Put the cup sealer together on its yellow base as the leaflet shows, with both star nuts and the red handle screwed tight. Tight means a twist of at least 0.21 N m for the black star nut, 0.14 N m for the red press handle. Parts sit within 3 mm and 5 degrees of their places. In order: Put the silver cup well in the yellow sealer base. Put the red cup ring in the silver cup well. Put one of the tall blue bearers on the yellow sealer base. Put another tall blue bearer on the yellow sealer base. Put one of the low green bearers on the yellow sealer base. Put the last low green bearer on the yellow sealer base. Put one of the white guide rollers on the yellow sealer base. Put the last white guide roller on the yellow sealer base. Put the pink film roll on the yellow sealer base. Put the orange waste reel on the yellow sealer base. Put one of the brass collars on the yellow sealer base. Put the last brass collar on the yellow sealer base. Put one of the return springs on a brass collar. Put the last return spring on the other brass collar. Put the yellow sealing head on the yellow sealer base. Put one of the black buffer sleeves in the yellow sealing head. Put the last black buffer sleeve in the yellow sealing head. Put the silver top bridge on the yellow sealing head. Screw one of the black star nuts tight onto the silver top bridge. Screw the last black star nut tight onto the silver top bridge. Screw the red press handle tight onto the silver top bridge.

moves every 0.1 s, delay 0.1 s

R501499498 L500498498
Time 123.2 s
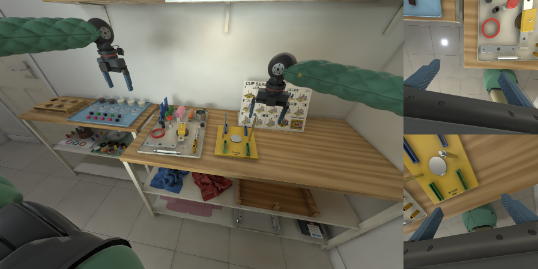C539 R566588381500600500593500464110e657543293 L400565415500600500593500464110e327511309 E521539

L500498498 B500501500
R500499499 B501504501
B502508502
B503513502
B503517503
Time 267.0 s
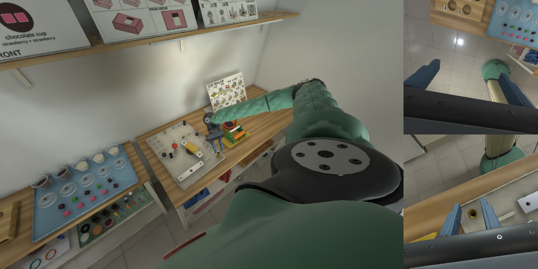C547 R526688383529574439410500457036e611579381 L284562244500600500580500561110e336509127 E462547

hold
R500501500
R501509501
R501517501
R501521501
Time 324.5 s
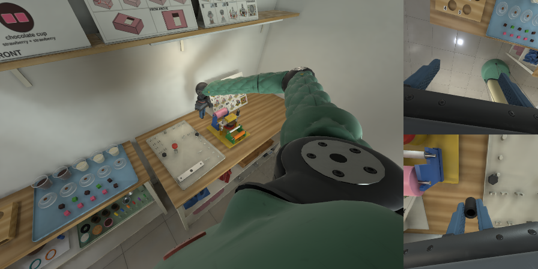C547 R500669450500600500441500419021e602570387 L284562243500600500580500561110e336509126 E462547

R544471481500501500500
R543472481499501500500
R543475482499501500500
R542478482
R536485484500501500500
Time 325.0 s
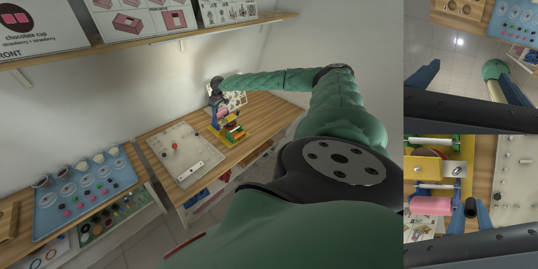C547 R524654440500600500439500421021e628561372 L284562244500600500580500561110e336509127 E462547

R528495488
R516502493
hold
R501500499
hold
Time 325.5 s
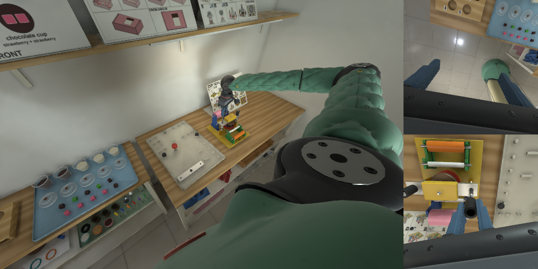C547 R534652436500600500439500421021e633559367 L284562244500600500580500561110e335508128 E462547

hold
hold
hold
R500498498
R500498498
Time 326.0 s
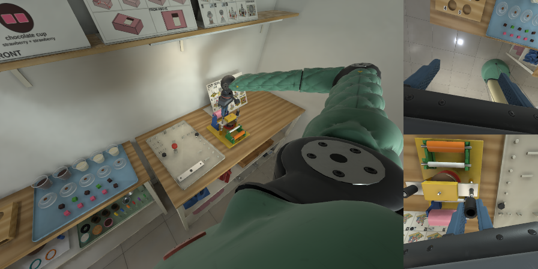C547 R534652436500600500439500421021e634559367 L284562244500600500580500561110e336509127 E462547

hold
hold
hold
R500502499
R500505500
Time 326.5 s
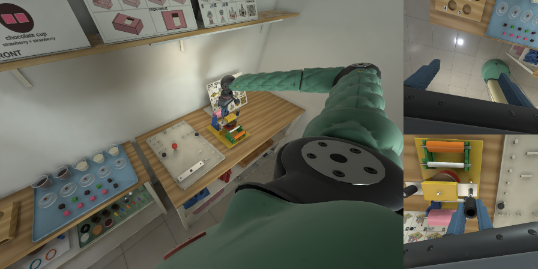C547 R534652436500600500439500421021e634559367 L284562244500600500580500561110e336508127 E462547

R500510500
R500514499
R500516499
R501515499
R501509499
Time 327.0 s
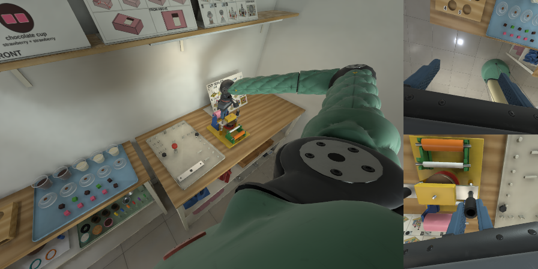C547 R533659436500600500439500421021e632561368 L284562244500600500580500561110e336508127 E462547

hold
hold
hold
R501509499
R501519499e489505509
R500521499e489504509
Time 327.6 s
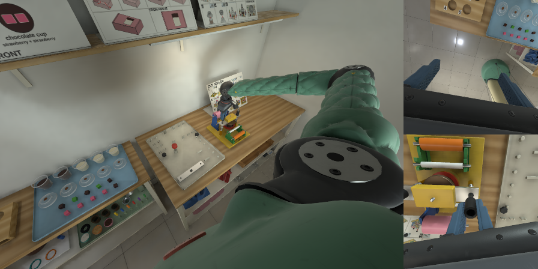C547 R534662436500600500439500421021e631562369 L284562244500600500580500561110e336509127 E462547

R500515499
R501508499
R501501499
hold
hold
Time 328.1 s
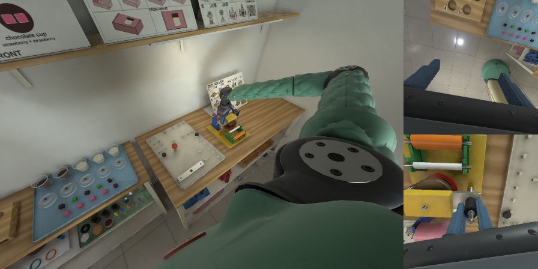C547 R534670436500600500439500421021e629563370 L284562244500600500580500561110e336509127 E462547

R500499499500500500513
hold
hold
hold
R501496499
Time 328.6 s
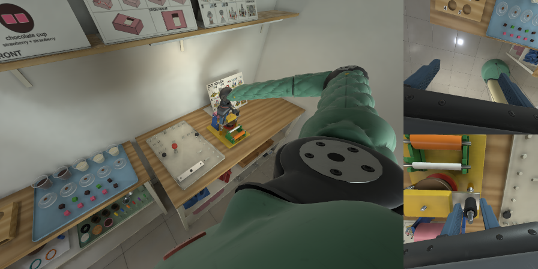C547 R533670436500600500439500421034e629563370 L284562244500600500580500561110e336509127 E462547

R501485499
R501472499
R498460497500499500500
R493457493500496500500
R482469487500490500500
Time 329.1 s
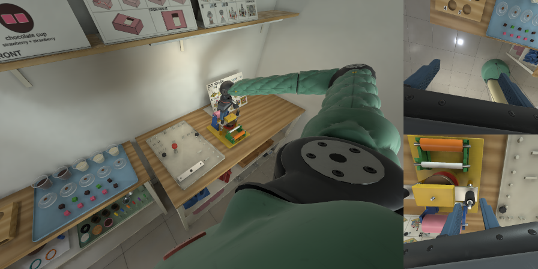C547 R533657435500600500440500420034e632561368 L284562244500600500580500561110e336509127 E462547

R471488478500484500500
R466508473500482500500
R467520470500481500500
R470525467499481500500e479510516
R472524466500481500500e478509516
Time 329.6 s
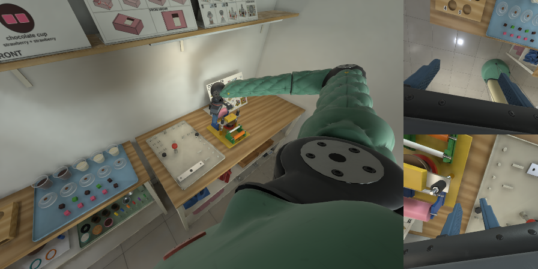C547 R516659421500600500469500405034e626563373 L284562244500600500580500561110e336508127 E462547

R473523464500481500500
R473524461500481500500
R474524462500481500500
R474525461500481500500
R475525460499481501500
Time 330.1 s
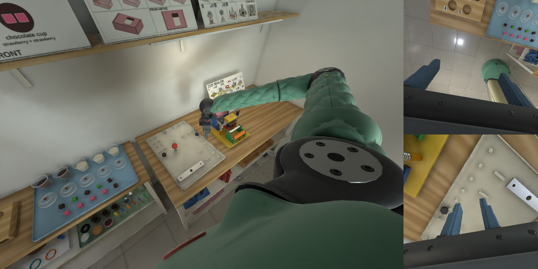C547 R501672402501600501504501400034e616569379 L284562244500600500580500561110e336508128 E462547

R476524460499481501500e473515514
R477524459500480500500e472516514
R477524458500480500500e470517514
R479524456500481500500e471519512
R480525454500481501500e468521511
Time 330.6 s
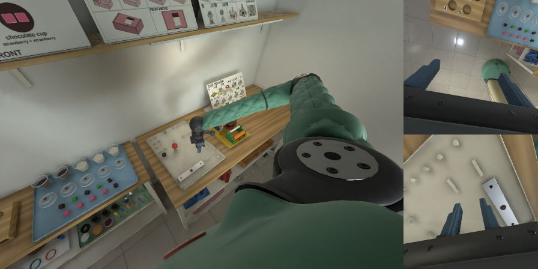C547 R490685382500600500536500407034e606576384 L284562244500600500580500561110e336509127 E462547

R482524455500482501500e469520510
R484522457500483500500
R488518464500486500500
R492513474500490500500
R497506486500495500500
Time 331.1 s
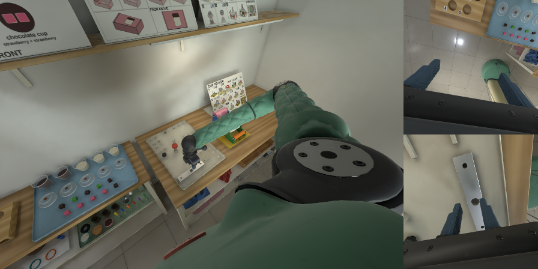C547 R481697360500600500563500422034e591587389 L284562244500600500580500561110e337509127 E462547

hold
hold
hold
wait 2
R501500500
R501500501
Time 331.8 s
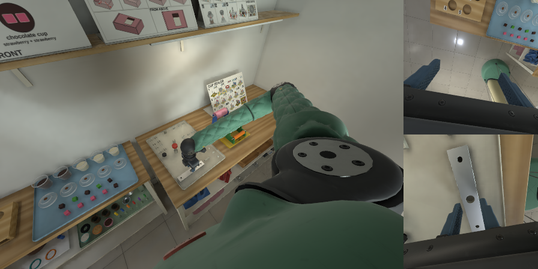C547 R481697359500600500564500423034e590588389 L284562244500600500580500561110e336509127 E462547

hold
hold
hold
R502499499500500500518
hold
R501499500
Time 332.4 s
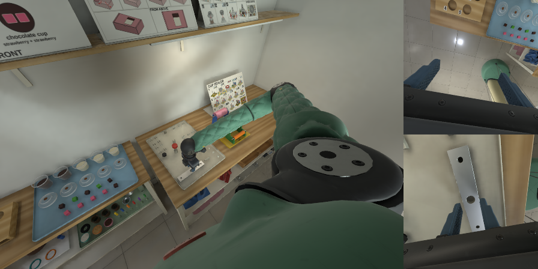C547 R481698359500600500564500423037e590588389 L284562244500600500580500561110e336509127 E462547

hold
R501505500
R501515499
R501520499
R501518500500500501500
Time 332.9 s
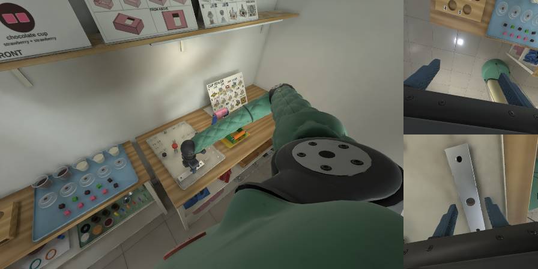C547 R480702359501600500564500423052e589589389 L284562244500600500580500561110e336509128 E462547

R502512500
R502505500
hold
hold
R501499500500500500460
R501500500500500500460
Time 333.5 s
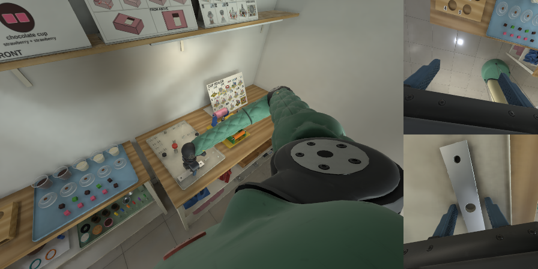C547 R481706359500600500564500423052e588592388 L284562244500600500580500561110e336509127 E462547

R501500500500500500460
R501499500500500500461
hold
hold
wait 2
R501491499
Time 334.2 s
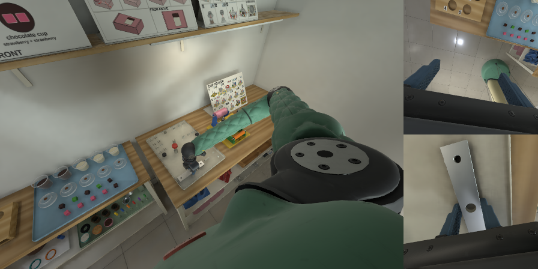C547 R481706359500600500564500423036e588592388 L284562244500600500580500561110e336509127 E462547

R502478500
R503463501e507482503
R504451502e511476503
R509447505e516474500
R516447510e523473496
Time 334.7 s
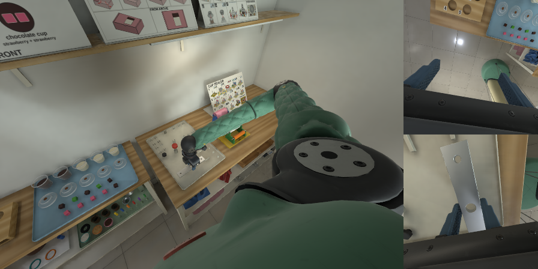C547 R482687360500600500564500423036e595582388 L284562244500600500580500561110e337509127 E462547

R525454517e532472491
R535466524500501500500e539475485
R540476531e543477481
R542482536e541480479
R540484540500501500500e535481480
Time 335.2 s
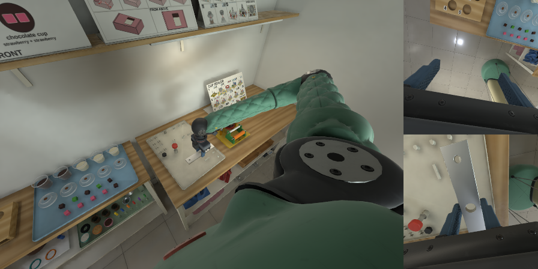C547 R497672371500600500563500422036e612571382 L284562244500600500580500561110e336509127 E462547

R538486541
R536485542
R536485543
R536485542500501500500
R535485543
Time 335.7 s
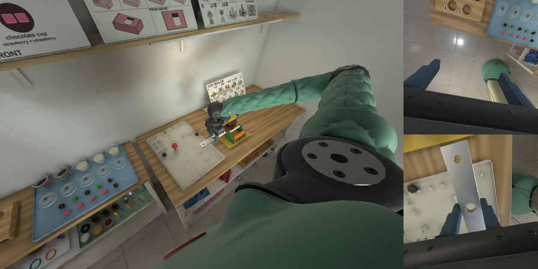C547 R516664394500600500562500422036e630562370 L284562244500600500580500561110e336508128 E462547

R534485544
R533485544
R532486544500501500500
R532485546
R530485547
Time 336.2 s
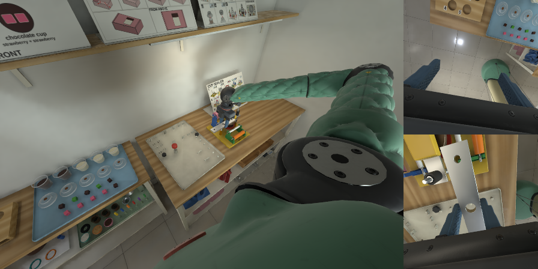C547 R533657417499600499561500421036e638558362 L284562244500600500580500561110e336508128 E462547

R528485547
R526487547501501499500
R523490547
R518498540e488501513
R511508527e486501514
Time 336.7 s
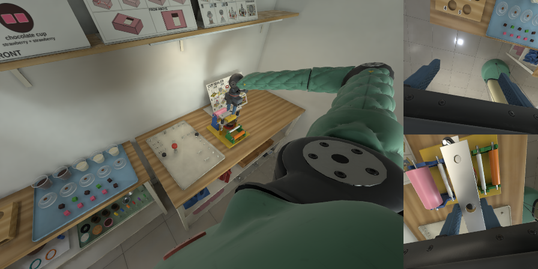C547 R547652442500600499560500420036e638557362 L284562244500600500580500561110e335508128 E462547

R506511514
R503506504
hold
hold
hold
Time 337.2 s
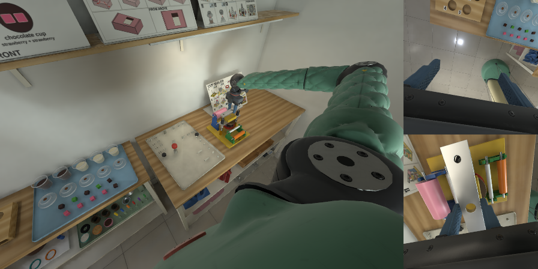C547 R549656448500600500560500420036e635558365 L284562244500600500580500561110e336509127 E462547

hold
hold
R499498498
hold
R499497498
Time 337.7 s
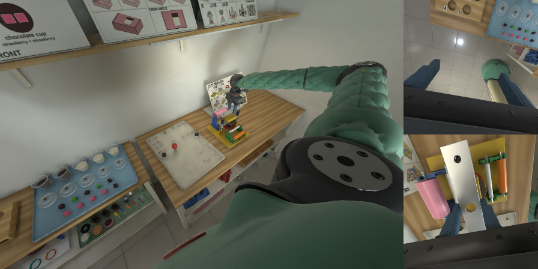C547 R549656448500600500560500420036e635558365 L284562244500600500580500561110e336508127 E462547

hold
R500498498
hold
R501501499
R501504499
R501507498
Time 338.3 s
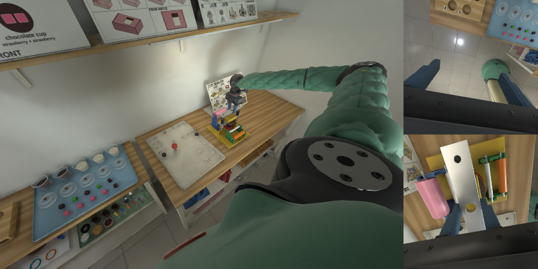C547 R549656448500600500560500420036e635558365 L284562244500600500580500561110e336508127 E462547

R500507498
R500504499
hold
hold
hold
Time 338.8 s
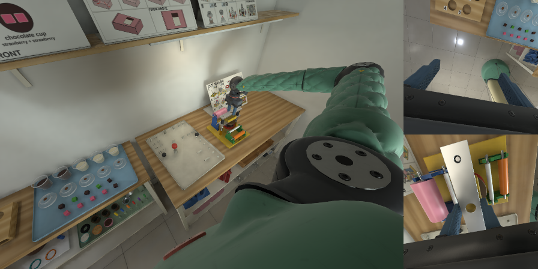C547 R549660447500600500560500420036e634558366 L284562244500600500580500561110e336508127 E462547

hold
hold
R501497499
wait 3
R500505499
R500511499
R501509499
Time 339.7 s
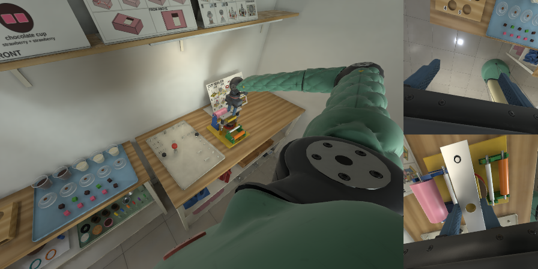C547 R549661448500600500560500420036e634558366 L284562244500600500580500561110e336508127 E462547

hold
R501498498
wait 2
R500498499500500500500
R500499499500500500512
hold
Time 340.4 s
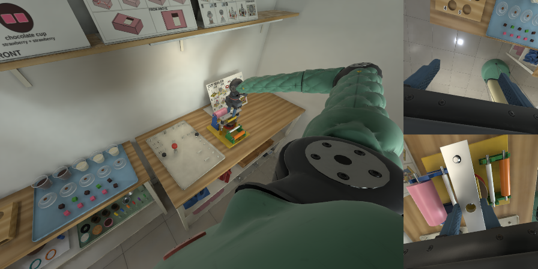C547 R549663448500600500560500420036e634559366 L284562244500600500580500561110e336508127 E462547

hold
hold
R500490498
R498475496
R488470487500499500500
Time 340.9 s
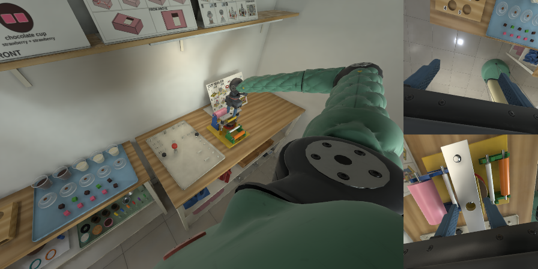C547 R549661447500600500560500420048e634559366 L284562244500600500580500561110e336508127 E462547

R474477474500497500500
R463490467500496500500
R457501464500495500500
R455508466500495500500
R455510469500496500500e477505520
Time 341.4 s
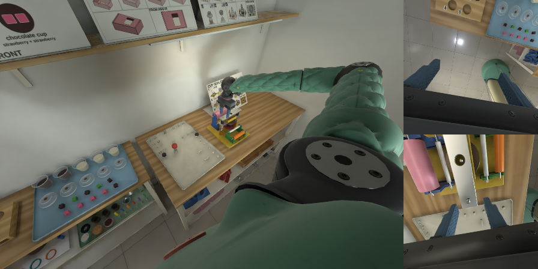C547 R530655432500600500566500425048e632559368 L284562244500600500580500561110e336508128 E462547

R453510470499496500500
R453509471500496500500
R453510471500496501500
R453509473500496501500
R451510473500495500500
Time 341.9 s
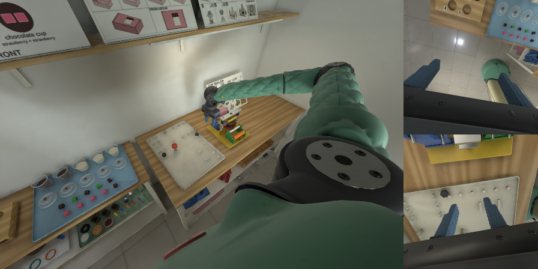C547 R507660418500600500571500429048e622562376 L284562244500600500580500561110e336508127 E462547

R452510474500495500500e457510525
R451510474500496500500
R452509476500496501500
R452510476500496501500
R452509477500496500500
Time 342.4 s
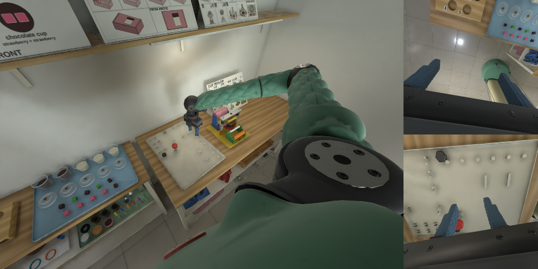C547 R482666405500600500576500435048e602568388 L284562244500600500580500561110e336508127 E462547

R450509477500495500500e446513519
R451510479500496500500e447513516
R448510479500496501500e444514514
R450510482500496501500e444514511
R451513485500496501500
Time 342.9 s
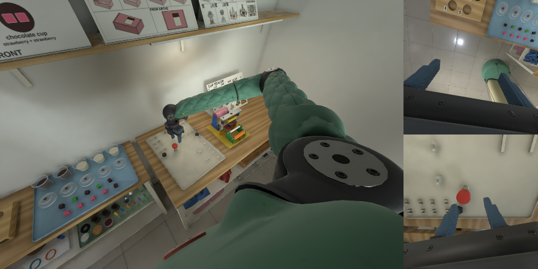C547 R454672394500600500581500441048e577575396 L284562244500600500580500561110e337509127 E462547

R454521487500496500500
R461531489500497500500
R473540493500498501500
R486542497
R495535498
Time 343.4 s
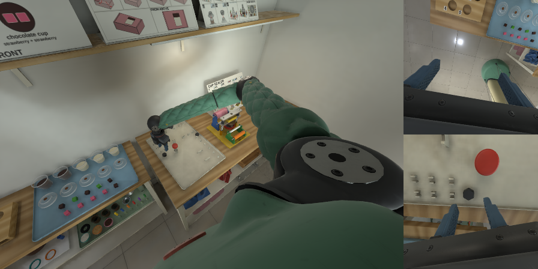C547 R434690388500600499584499446048e551587397 L285562244500600500580500561110e337509127 E462547

R500522499
R501509500
hold
hold
hold
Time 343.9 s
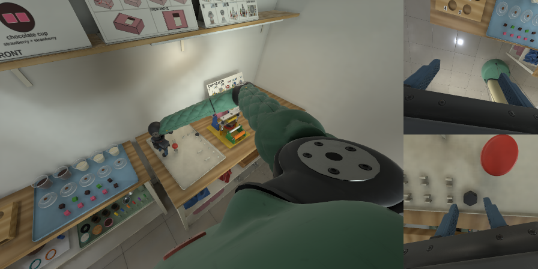C547 R433696388500600500584500446048e549591397 L285562244500600500580500561110e337509127 E462547

hold
R502499500
R503499501
hold
hold
hold
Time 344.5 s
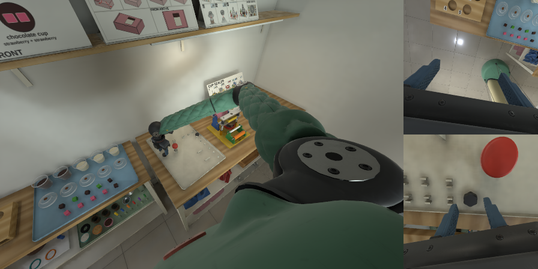C547 R433696389500600500584500446048e550591397 L285562244500600500580500561110e337509127 E462547

R501510500e489505499
R501520500
R501521499
R501515499
R501508499
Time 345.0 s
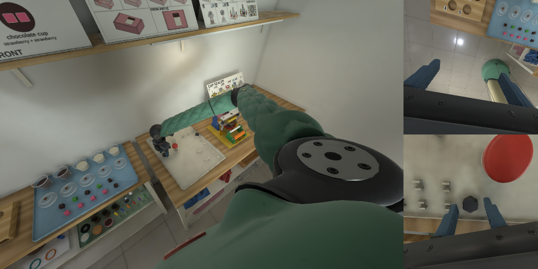C547 R433703389500600500584500446048e548593396 L285562244500600500580500561110e337509127 E462547

hold
hold
R502499500
hold
R501499500500500500460
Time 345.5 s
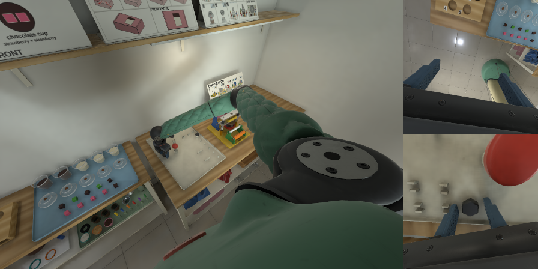C547 R433705389500600500584500446048e548594396 L285562244500600500580500561110e337509127 E462547

R501498500500500500460
R501498500500500500460
R502499500500500500471
hold
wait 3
R501491499
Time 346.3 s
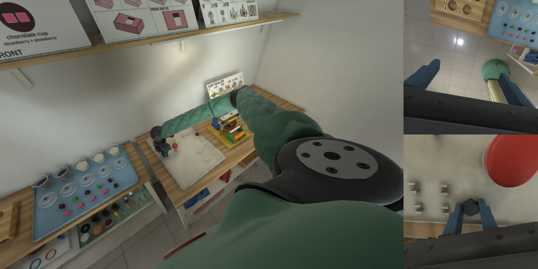C547 R433705389500600500584500446029e548594396 L285562244500600500580500561110e337509127 E462547

R501478499
R502463501
R505453503
R510447508500499500500
R517449513500498500500e518474505
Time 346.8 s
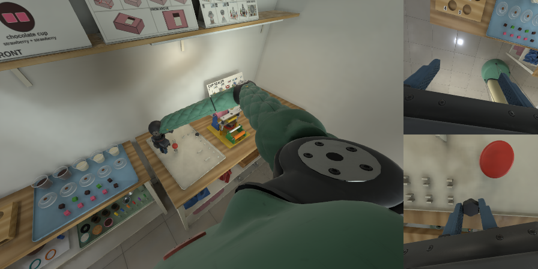C547 R434692389500600500584500446029e552588397 L285562244500600500580500561110e337509127 E462547

R526456521499497500500e523473504
R534467529499497500500
R540479532500496500500
R545485534500495500500
R546488532500495500500
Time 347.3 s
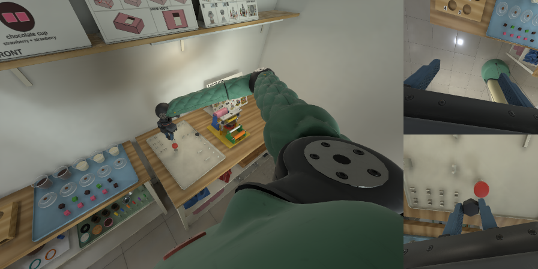C547 R448672401499600500587500450029e569575398 L285562244500600500580500561110e337509127 E462547

R548488532500496499500
R548488530500496499500e533488492
R549489529500495500500e532488491
R549489527500495500500
R549489527500496500500
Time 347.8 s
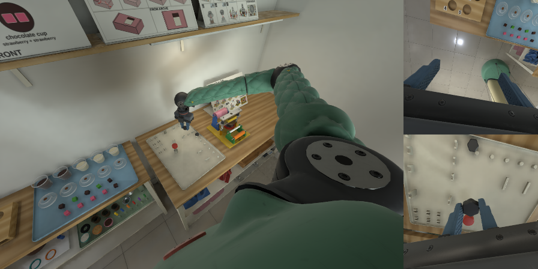C547 R475666419500600500591500459029e594568391 L284562243500600500580500561110e337509127 E462547

R549489527500496500500
R550489527500496500500
R550489526500495500500
R550489525500495500500e523492488
R551489525500495499500e522491488
